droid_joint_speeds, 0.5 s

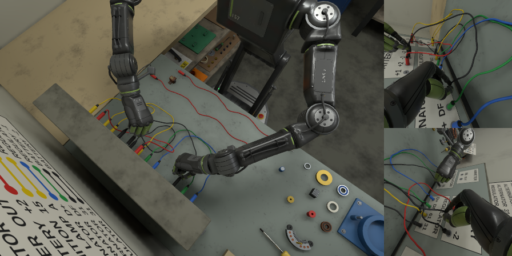R joints 102 24 -104 71 107 -37 -52, 658 -38 206, 55 -5 -84, 10 100 0, 0, tips 16 40 123, 16 56 125, 6 44 72, -10 40 64, -21 39 58. L joints 75 36 -82 68 106 -39 -86, 663 147 79, 59 -2 -81, 2 100 -1, 0, tips 15 -39 123, 17 -54 124, 6 -43 72, -10 -41 64, -21 -39 58. Torso joints 456. Base. Camera 732 302 922, -26 -27 -93, -64 77 -5

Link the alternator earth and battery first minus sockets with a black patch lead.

[-0.11, -0.11, 0.12, -0.32, 0.11, -0.11, -0.26, 1.00, 0.000, -0.002, 0.002, 0.000, 0.004, 0.002, 0.000, -0.001, -0.004, 0.000, -0.001, -0.002, 0.001, 0.002, 0.000, -0.02, -0.18, 0.10, -0.35, 0.10, -0.12, -0.23, 1.00, -0.001, 0.012, 0.006, -0.002, -0.012, 0.007, -0.001, 0.000, -0.003, 0.000, -0.001, -0.003, 0.001, 0.001, -0.005, 0.000, -0.001, 0.000, 0.001]
